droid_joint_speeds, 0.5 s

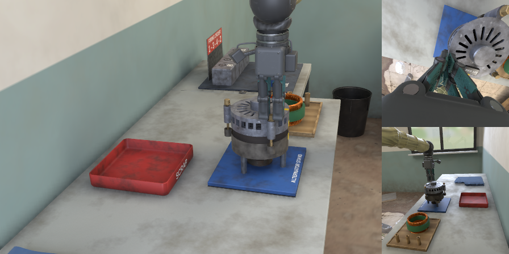R joints 127 28 62 98 121 78 79, 730 -47 942, 0 0 -100, -35 -94 0, 3. Torso joints 431. Camera 893 836 1318, 1 -91 -41, -100 2 -6

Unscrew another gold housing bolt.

[-0.20, 0.08, 0.28, 0.01, -0.19, 0.18, -1.88, 1.00, -0.002]
